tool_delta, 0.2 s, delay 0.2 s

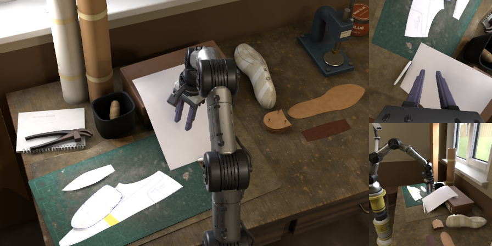R 29 1275 1117, -12 99 1, -74 -10 66, 28. Camera 2148, 2 75 66, 100 -3 0

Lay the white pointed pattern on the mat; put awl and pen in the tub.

R449404510499527546499
